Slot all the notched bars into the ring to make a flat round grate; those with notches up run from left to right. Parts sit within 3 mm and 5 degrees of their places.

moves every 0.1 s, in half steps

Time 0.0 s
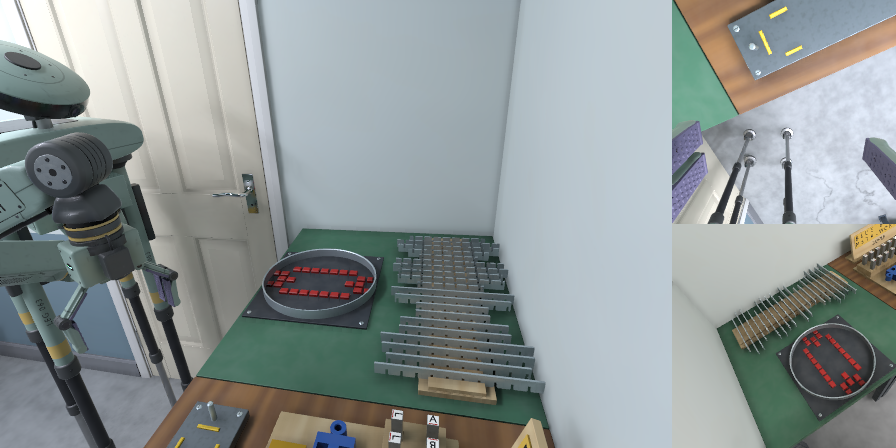C525 R418590363500600500437500422120e336566371

hold
B503502505
B511506516
B523513532
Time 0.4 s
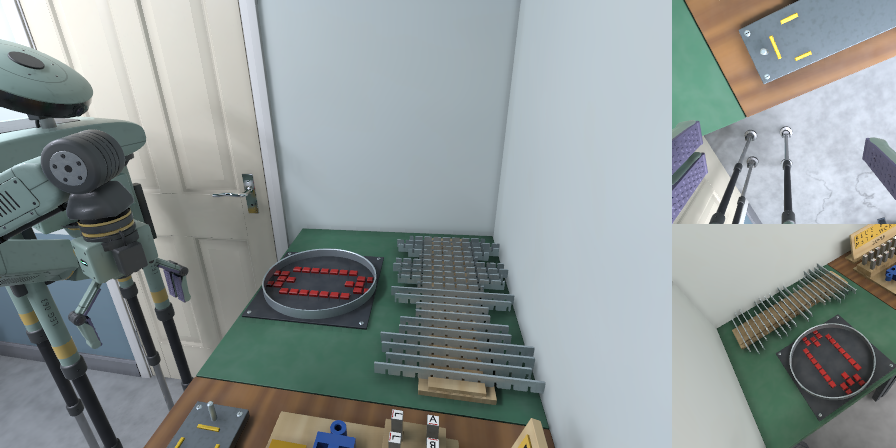C525 R424590366501600500440501420120e340566372

B533519546
B541524559
B545527565
B547529569
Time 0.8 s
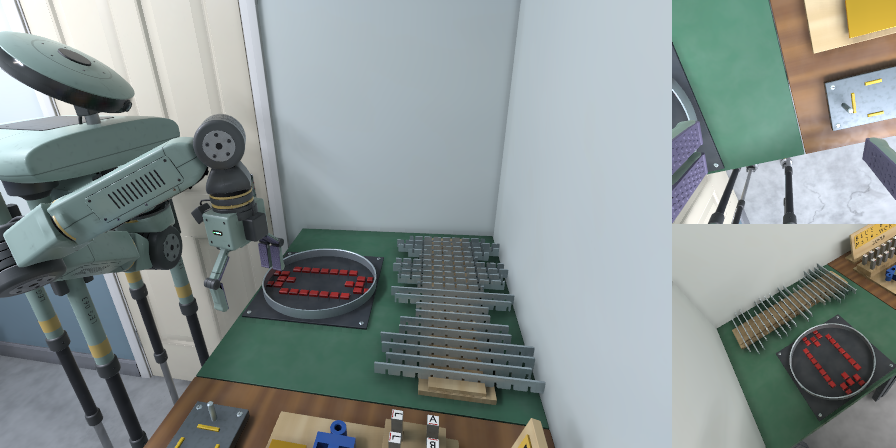C525 R466590386501600500455500411120e378566376

B545528565
B541525559
B536521552
B526515538
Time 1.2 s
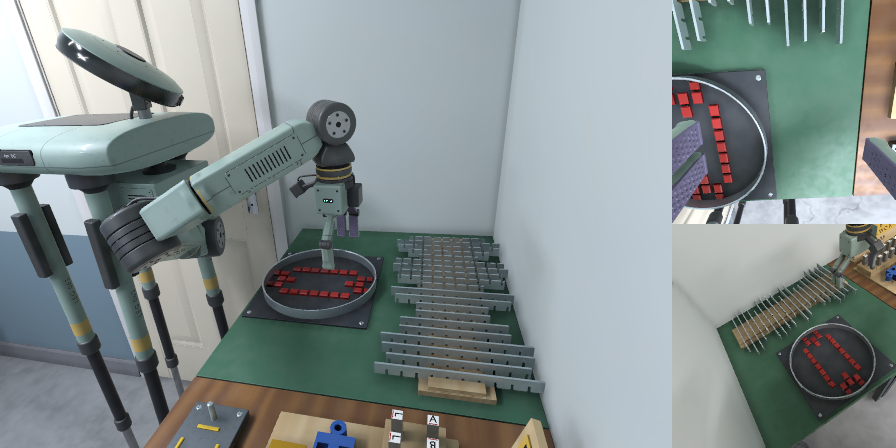C525 R501590412500600500471500404120e418566388

B515509523
B505503509
hold
hold
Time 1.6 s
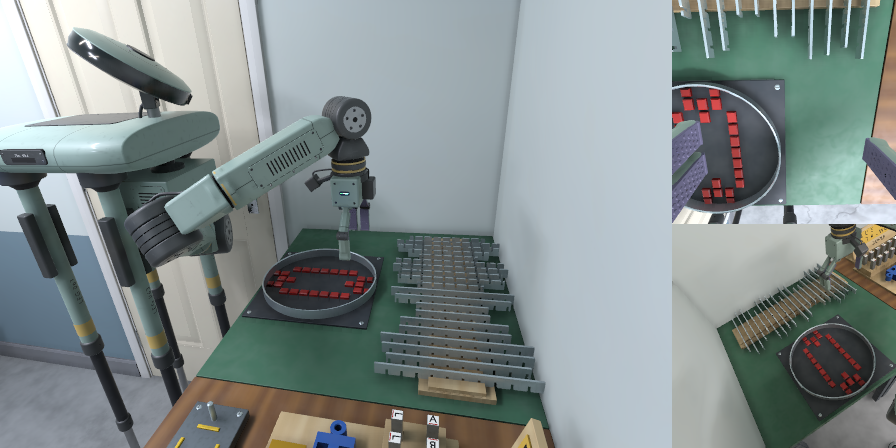C525 R504590416500600500473500404120e426566392

hold
hold
hold
hold
R500522500500500500460
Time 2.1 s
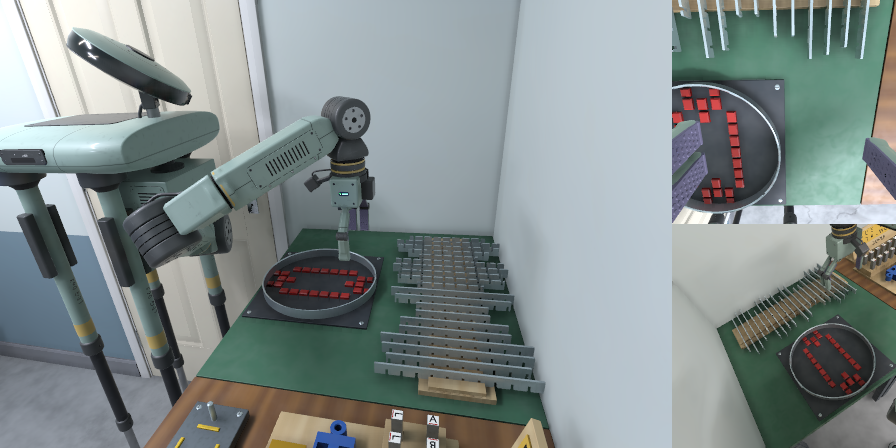C525 R505590417500600500473500404120e426566391

R502546504500500500460
R510564516500500500460
R523566535500498500460
R541544566500498500460
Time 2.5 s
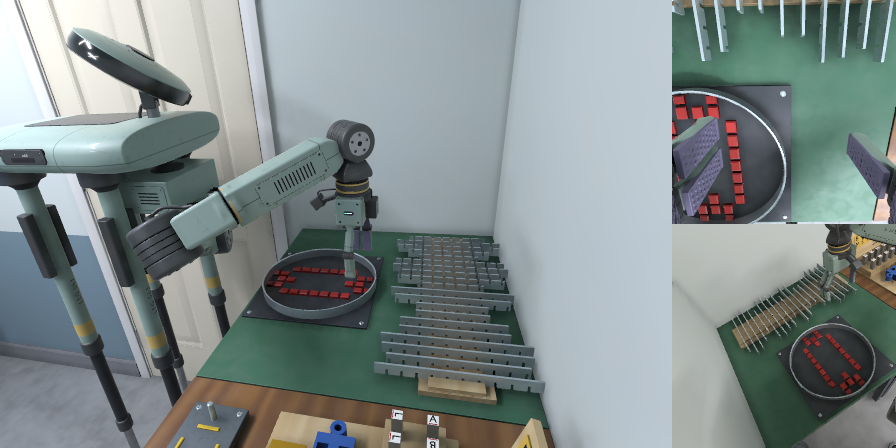C525 R507602420500600500474500403096e428571389

R556518589500500500460
R561504601500500500460e584478537
R563502602500500500460e585476545
R563500602501498498460e585480551
